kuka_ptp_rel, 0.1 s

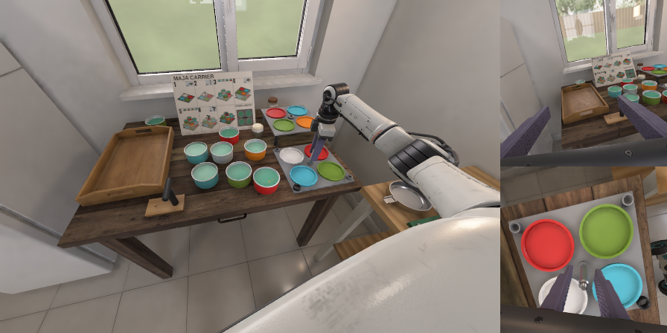R joints 55 51 -37 60 -121 98 120, 524 -507 67, 0 0 -100, -84 55 0, 40. L joints -17 22 83 143 -75 88 -21, 312 377 339, 91 -36 -22, -37 -93 -1, 128. Torso joints 335. Base. Camera 144 -33 546, 64 -29 -72, -41 -91 0

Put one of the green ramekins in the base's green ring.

; hold
